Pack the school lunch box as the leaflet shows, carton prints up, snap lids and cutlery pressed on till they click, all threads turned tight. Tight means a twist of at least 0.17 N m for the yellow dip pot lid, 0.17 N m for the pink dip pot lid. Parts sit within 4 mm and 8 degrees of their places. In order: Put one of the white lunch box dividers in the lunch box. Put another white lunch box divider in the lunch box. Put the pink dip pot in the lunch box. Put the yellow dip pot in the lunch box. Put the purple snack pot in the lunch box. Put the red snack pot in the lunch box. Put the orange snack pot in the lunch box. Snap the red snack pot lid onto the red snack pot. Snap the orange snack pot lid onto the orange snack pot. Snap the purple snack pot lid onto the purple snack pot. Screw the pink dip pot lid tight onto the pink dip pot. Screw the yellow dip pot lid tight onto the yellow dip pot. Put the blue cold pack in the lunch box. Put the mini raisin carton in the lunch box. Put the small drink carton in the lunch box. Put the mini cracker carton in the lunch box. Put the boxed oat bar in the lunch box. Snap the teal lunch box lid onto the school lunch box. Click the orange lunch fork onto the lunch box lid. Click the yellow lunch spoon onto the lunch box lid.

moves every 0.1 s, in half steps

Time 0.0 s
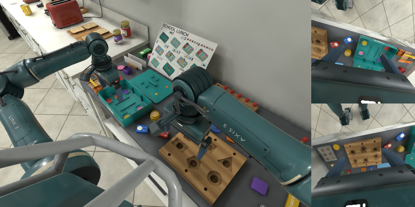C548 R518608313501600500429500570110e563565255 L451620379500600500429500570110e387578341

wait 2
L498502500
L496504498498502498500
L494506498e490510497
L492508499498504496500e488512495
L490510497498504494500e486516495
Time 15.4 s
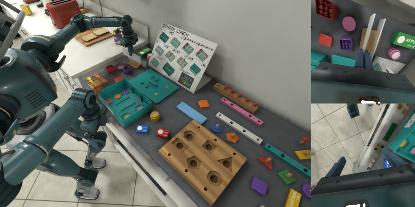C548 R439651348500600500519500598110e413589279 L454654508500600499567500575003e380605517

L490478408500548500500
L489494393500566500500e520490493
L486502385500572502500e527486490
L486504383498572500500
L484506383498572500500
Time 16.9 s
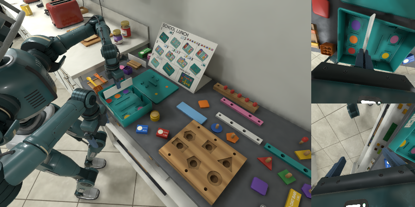C548 R439651348500600500519500598110e413589279 L444654426500600500566500425003e415598495

L500500494500504500500e504498496
Le498498502
hold
hold
hold
L498504502
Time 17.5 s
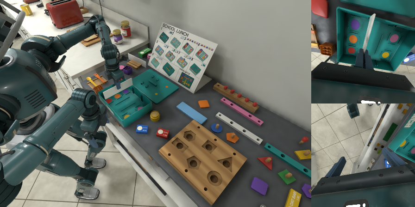C548 R439651348500600500519500598110e413589279 L444654425500600500565500424003e416597494

L496510502
L496522502
L498528500
L500528500
L500522500
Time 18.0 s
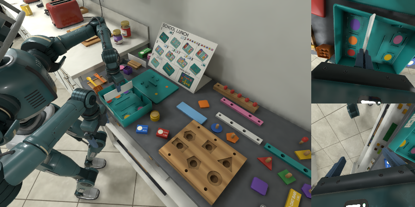C548 R439651348500600500519500598110e413589279 L444660425500600500565500424003e416600495

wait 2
L500500500
hold
L500504500
L500520500
L500538500
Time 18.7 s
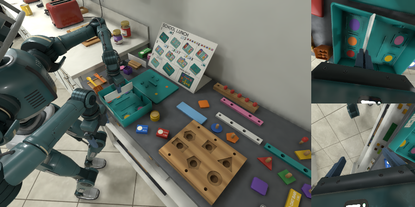C548 R439651348500600500519500598110e413589279 L444663425500600500565500424003e416602495

L500540500
L500532500
L500524500
L500520500
hold
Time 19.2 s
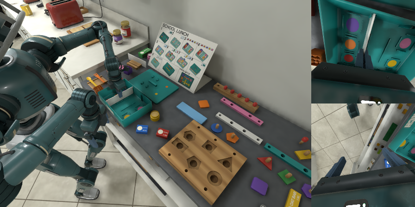C548 R439651348500600500519500598110e413589279 L444671425500600500565500424003e417606494

hold
hold
L498502500498500500521
hold
L500502500
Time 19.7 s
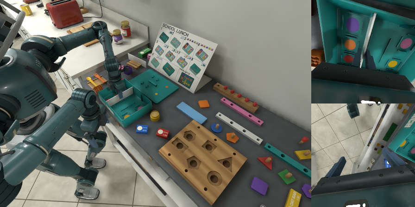C548 R439651348500600500519500598110e413589279 L444672425500600500565500424018e417606494

hold
hold
hold
hold
hold
L500484500
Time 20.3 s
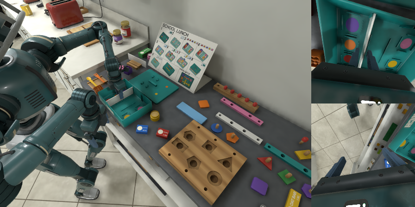C548 R439651348500600500519500598110e413589279 L444672425500600500565500424024e417606494

L500468500
L500454500
L503450508500496500500e492470505
Re498492500 L509466547502476502500
L516488589502452502500
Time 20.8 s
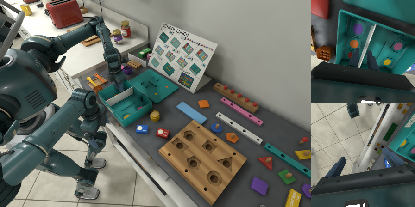C548 R439651348500600500519500598110e413589279 L445661432500600500574500432024e413601497

L520498613500440500500
L522500621500436500500
L524498621500434500500
L524500621500434500500
L522500623502434500500
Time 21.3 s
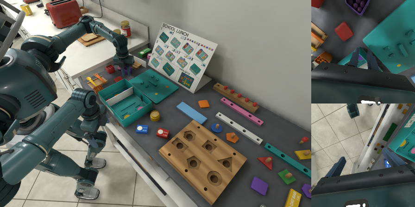C548 R439651348500600500519500598110e412588279 L451661464500600499599500487024e395604511

L522500623502434500500
L524498621502434500500e461502517
L524498621502436500500e469498512
L522498621502436500500e478496507
L522500619502436500500
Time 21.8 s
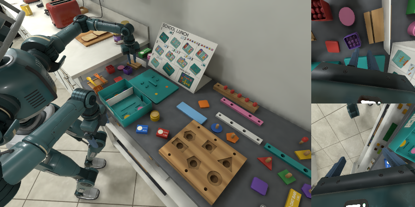C548 R439651348500600500519500598110e412588279 L457661497500600499589501547024e385605516

L522498613502438500500
L519500601502446500500
L515500573502460500500
L511498545502476500500
L507498522502488500500
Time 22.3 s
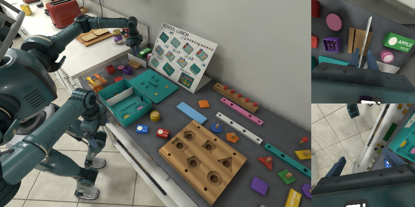C548 R439651348500600500519500598110e413588279 L460661517499600499565501576024e386605516

L503500508
hold
hold
hold
L500528498500500498496
L500552496
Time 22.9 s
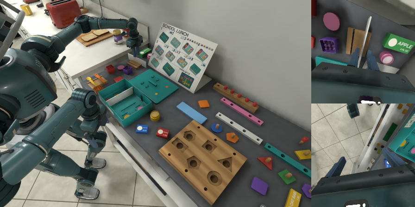C548 R439651348500600500519500598110e413588279 L460665518500600500564500577020e386605516

L500554498500500500500
L502538498
L500520500
L500506500
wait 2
L500500500500500500480
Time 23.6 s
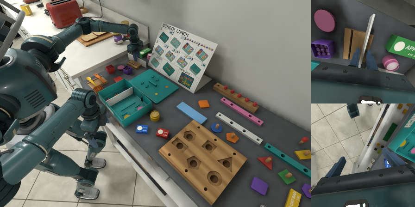C548 R439651348500600500519500598110e413588279 L460671518500600500564500577020e386607515

hold
hold
hold
hold
hold
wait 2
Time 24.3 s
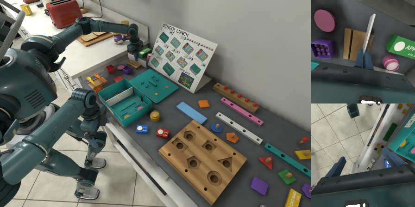C548 R439651348500600500519500598110e413588279 L460671518500600500564500577003e386607515

L500482500
L500462500
L500446500
L500438494
L500432466500506500500
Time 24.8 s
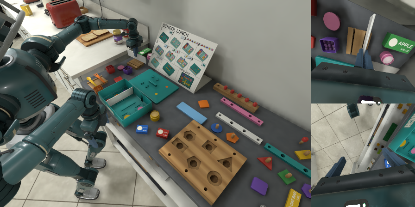C548 R439651348500600500519500598110e413588279 L460663518500600500564500577003e385606516

L499434432500516500500e504482498
L499458398500536502500e514482493
L498486378500558502500e521486491
L497500370498566500500
L495502368498564500500
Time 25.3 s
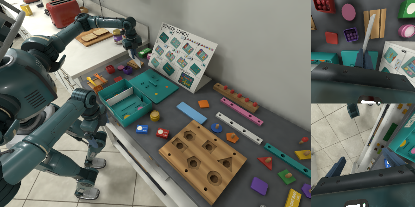C548 R439651348500600500519500598110e413588279 L460652491500600501588500547003e389602514

L495504368498562500500
L497506370498562502500
L497506370498562502500e560488464
L497504370498562500500e561486458
L497502368498562500500e569490447
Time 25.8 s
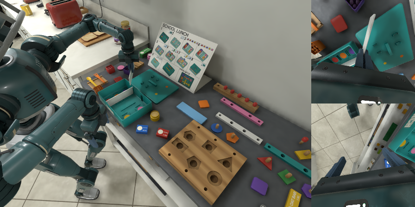C548 R439651348500600500519500598110e413588279 L459653455500600500600500491003e404600505

L497504370500560500500e570492439
L497504370500560500500e570492431
L495504370498562500500e567496423
L496504380498558500500e559496422
L497504392498550500500e549496425
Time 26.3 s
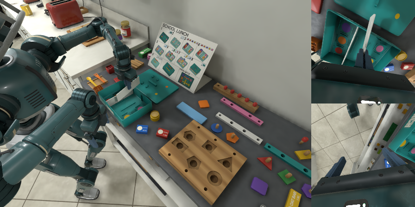C548 R439651348500600500519500598110e413588279 L459654421500600500579501438003e423598486

L499502420498536500500
L499500450498524498500
L501500478500512498500
hold
L500500500
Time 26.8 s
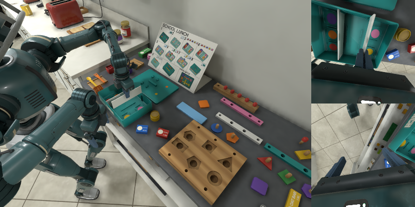C548 R439651348500600500519500598110e413588279 L459654408500600500565500424003e428598476

hold
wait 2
L498504502
L496512504
L498522502
L500528502
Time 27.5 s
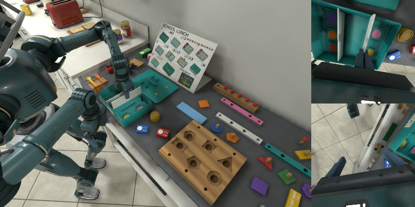C548 R439651348500600500519500598110e412588279 L458657408500600500565500424003e428599477

L500526500
L500520500
L500510500
L500504500
hold
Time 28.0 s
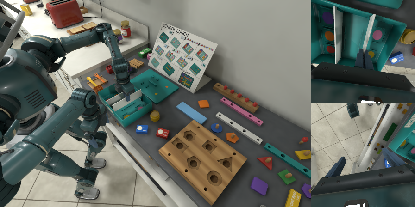C548 R439651348500600500519500598110e412588279 L458661409500600500565500424003e428601477

hold
L500520500
L500538500
L498542500
L500532500
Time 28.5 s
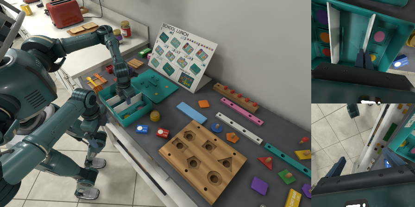C548 R439651348500600500519500598110e412588279 L458668409500600500565500424003e429604477

L500526500
L500520500
hold
hold
hold
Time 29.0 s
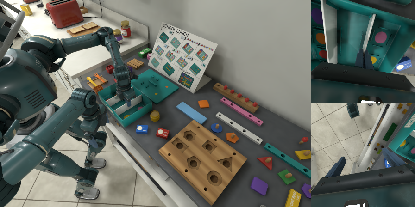C548 R439651348500600500519500598110e412588279 L458672409500600500565500424003e429607476

L500502500498500502521
hold
hold
hold
hold
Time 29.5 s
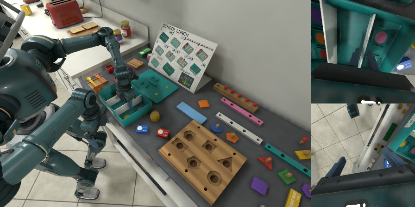C548 R439651348500600500519500598110e412588279 L458672408500600500565500424024e429607477

hold
L500484500500500500540
L500466500500500500540e498476502
L500452500500500498538
L499448508500494498500
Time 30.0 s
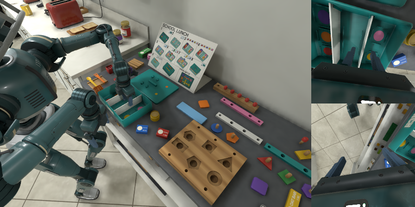C548 R439651348500600500519500598110e413588279 L458666408500600500565500424045e428603477

L495464546494468498500
L490486589488442499500
L485496613484426499500
L486496617482422499500e405506607
L488494617482422497500e394506597
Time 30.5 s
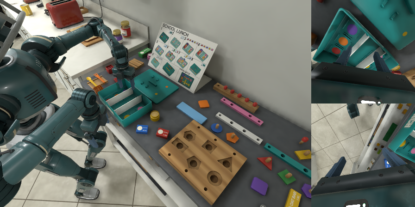C548 R439651348500600500519500598110e412588279 L455660434506599488596491474065e412603499

L488494619482422497500e385508586
L492496621484424497500
L498496622484426499500
L508494622486430499500
L514496623486434499500
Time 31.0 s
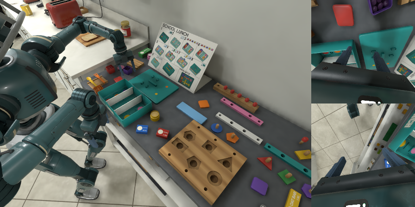C548 R439651348500600500519500598110e412588279 L454659467520596481590490543065e382606517

L526498623488440499500
L536498620490450499500
L548498615492460499500
L558498612494466498500
L561498610496470498500
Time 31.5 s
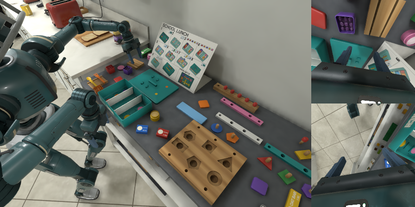C548 R439651348500600500519500598110e412588279 L466658499528594482564495576065e375608519

L563498608496472498500e541492487
L563498608496472498500e551492485
L563498606496472498500e565496480
L559504600496472498500e568498473
L554508589496474498500
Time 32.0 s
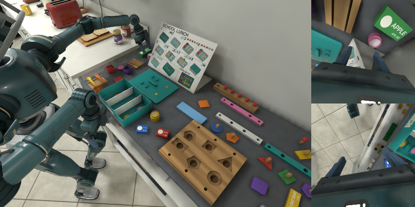C548 R439651348500600500519500598110e413588279 L481658527533593485542500591065e390607514

L540520563498482498500
L522538533
L511534511502498500500
L504514502
hold
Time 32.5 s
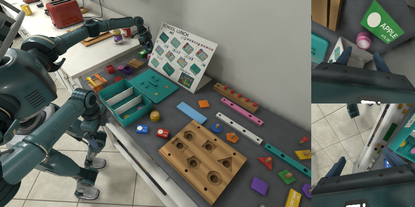C548 R439651348500600500519500598110e413588279 L486664534535593486536500593065e399609509

hold
hold
L500522498500502500500
L500542496
L502550496
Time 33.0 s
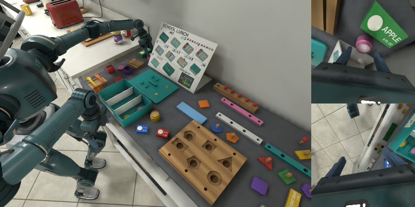C548 R439651348500600500519500598110e413588279 L485670534534593486537500593065e399611509

L502544498
L500536498
L500526500
L500514500
hold
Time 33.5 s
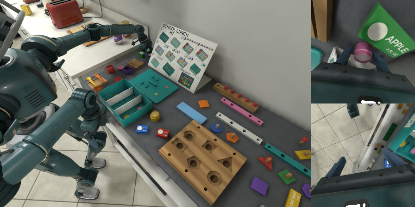C548 R439651348500600500519500598110e413588279 L486677533535593486537500593065e401615508

hold
hold
L500500500500500500479
hold
hold
hold
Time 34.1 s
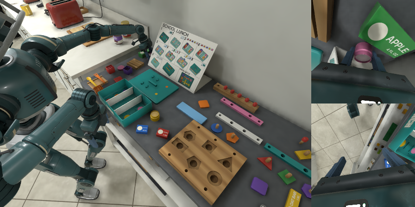C548 R439651348500600500519500598110e413588279 L486677533535593486537500593048e400615508

hold
hold
L500500500500500500495
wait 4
L500478500
L500458500
L500440502
L498432498
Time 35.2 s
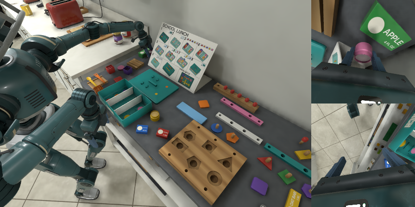C548 R439651348500600500519500598110e413588279 L486670533535593486537500593047e399612509

Re500500500 L483428489500502500500e469466518
L466432476500506500500
L441458460500510500500
L426486443498514500500
L429500425498516500500
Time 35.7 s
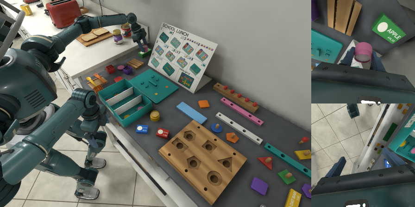C548 R439651348500600500519500598110e413588279 L474656525534593484543500590047e383607517

L444502410498516500500
L467502400498516500500
L485504395498514502500
L495504392498512502500
L501502392500510500500
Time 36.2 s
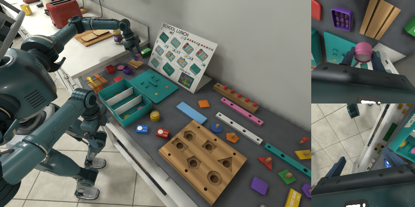C548 R439651348500600500519500598110e413588279 L466657499531593480554500584047e375608519

L503502392500510500500
Re500502500 L505502391498512500500e536492492
L507502395498510500500
L509500395500510500500
L509502393500510500500
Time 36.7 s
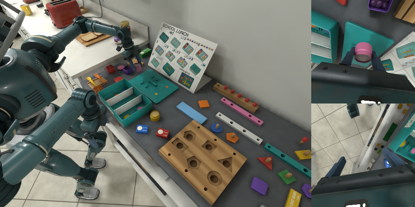C548 R439651348500600500519500598110e413588279 L468658470529593477562500578047e385606516

L511502395500510500500
L511502395498510500500
L511500395498510500500e566490464
L509500395500510498500e567488457
L509500395500508498500e565488454
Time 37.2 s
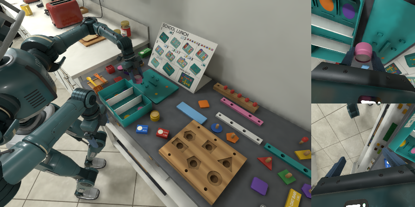C548 R439651348500600500519500598110e413588279 L471658441527593474569500572047e402604507

L509502395500508500500
L511502397500510500500
L511500397498510500500
L509502401498508500500
L507502421500506498500
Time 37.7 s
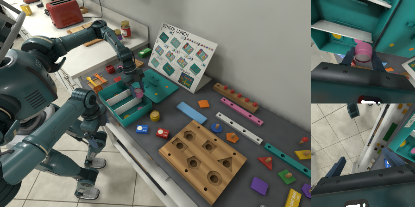C548 R439651348500600500519500598110e412589279 L474659414524593472575501567047e419604491

L504500444500506498500
L502498472
hold
hold
hold
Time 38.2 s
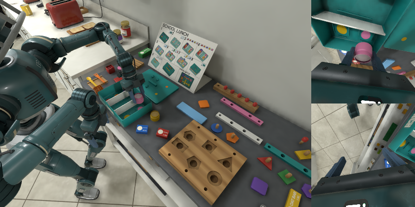C548 R439651348500600500519500598110e412589279 L475659406524593471576500565047e423604486

hold
L502504502
L502512504e500496500
L502528502
L500540500
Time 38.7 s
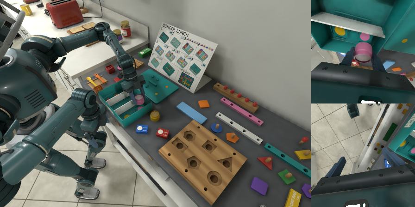C548 R439651348500600500519500598110e413588279 L475661406524593471576500565047e423604486

L498550500
L500548500
L500544500
L500536500
L500528500
